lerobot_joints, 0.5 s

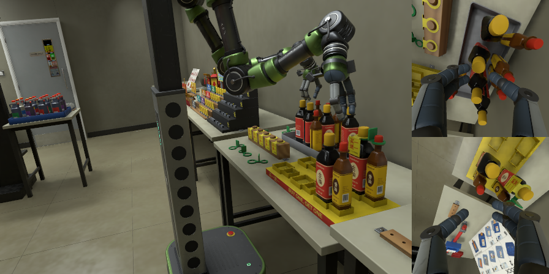R joints 52 4 115 -41 -105 -99, 287 -601 339, 13 -16 -98, 82 58 1, 41, tips 0 -30 145, 12 29 147, -12 29 146. L joints -29 19 84 -27 -72 -137, 589 -8 269, 0 0 -100, 98 22 0, 33, tips 0 24 143, 12 -26 146, -12 -26 146. Torso joints 816. Base. Camera -257 -1249 536, 22 93 -29, 96 -25 -10
{"right_j1.pos": 52.3, "right_j2.pos": 4.0, "right_j3.pos": 115.1, "right_j4.pos": -41.3, "right_j5.pos": -104.7, "right_j6.pos": -99.4, "right_grip.pos": 33, "right_thumb_x.pos": 0.0, "right_thumb_y.pos": -29.9, "right_thumb_z.pos": 145.0, "right_index_x.pos": 11.5, "right_index_y.pos": 28.8, "right_index_z.pos": 146.7, "right_middle_x.pos": -11.5, "right_middle_y.pos": 28.5, "right_middle_z.pos": 146.4, "left_j1.pos": -29.1, "left_j2.pos": 19.0, "left_j3.pos": 83.5, "left_j4.pos": -26.9, "left_j5.pos": -72.4, "left_j6.pos": -136.8, "left_grip.pos": 27, "left_thumb_x.pos": 0.0, "left_thumb_y.pos": 24.4, "left_thumb_z.pos": 143.4, "left_index_x.pos": 11.5, "left_index_y.pos": -26.2, "left_index_z.pos": 145.5, "left_middle_x.pos": -11.5, "left_middle_y.pos": -26.2, "left_middle_z.pos": 145.5, "t1.pos": 815.7, "forward.pos": 0.0, "left.pos": 0.0, "turn_left.pos": 0.0}

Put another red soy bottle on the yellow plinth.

{"right_j1.pos": 52.3, "right_j2.pos": 4.0, "right_j3.pos": 115.1, "right_j4.pos": -41.3, "right_j5.pos": -104.7, "right_j6.pos": -99.4, "right_grip.pos": 33, "right_thumb_x.pos": 0.0, "right_thumb_y.pos": -29.5, "right_thumb_z.pos": 145.1, "right_index_x.pos": 11.5, "right_index_y.pos": 28.9, "right_index_z.pos": 146.6, "right_middle_x.pos": -11.5, "right_middle_y.pos": 28.5, "right_middle_z.pos": 146.2, "left_j1.pos": -29.0, "left_j2.pos": 18.8, "left_j3.pos": 82.9, "left_j4.pos": -27.2, "left_j5.pos": -71.9, "left_j6.pos": -136.1, "left_grip.pos": 34, "left_thumb_x.pos": 0.0, "left_thumb_y.pos": 29.1, "left_thumb_z.pos": 145.2, "left_index_x.pos": 11.5, "left_index_y.pos": -27.9, "left_index_z.pos": 146.8, "left_middle_x.pos": -11.5, "left_middle_y.pos": -27.9, "left_middle_z.pos": 146.8, "t1.pos": 815.7, "forward.pos": 0.0, "left.pos": 0.0, "turn_left.pos": 0.0}
